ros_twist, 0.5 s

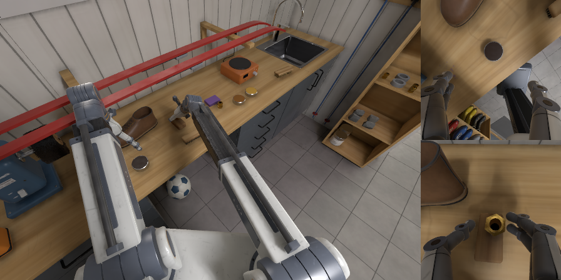R 757 238 56, 39 50 -77, 79 -61 0, 54, tips 0 -36 145, 12 34 147, -12 36 147. L 424 377 215, 0 0 -100, 0 -100 0, 126, tips 0 75 145, 12 -74 147, -12 -74 147. Camera 36 5 791, 61 3 -79, 5 -100 0

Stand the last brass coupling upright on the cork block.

right_twist: {linear: {x: 0.059, y: -0.104, z: 0.080}, angular: {x: 0.05, y: -0.07, z: -0.23}}
right_gripper: {position: 0.054}
right_thumb: {thumb_x: 0.000, thumb_y: 0.000, thumb_z: 0.000}
right_index: {index_x: 0.000, index_y: 0.000, index_z: 0.000}
right_middle: {middle_x: 0.000, middle_y: 0.000, middle_z: 0.000}
left_twist: {linear: {x: 0.000, y: 0.000, z: 0.000}, angular: {x: 0.00, y: 0.00, z: 0.00}}
left_gripper: {position: 0.126}
left_thumb: {thumb_x: 0.000, thumb_y: 0.000, thumb_z: 0.000}
left_index: {index_x: 0.000, index_y: 0.000, index_z: 0.000}
left_middle: {middle_x: 0.000, middle_y: 0.000, middle_z: 0.000}
